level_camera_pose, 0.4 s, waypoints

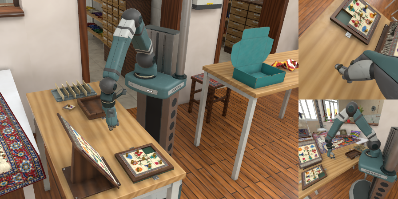R -157 794 1241, -18 80 57, 24 60 -76, 0, tips 51 51 115, 20 42 117, 5 41 112. Base. Camera 864, 2 46 89, 100 -5 0
R461698560482580557524560424000t500500500i500500500m500500500 B500500500

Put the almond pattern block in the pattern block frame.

R430698588489580559514560421000
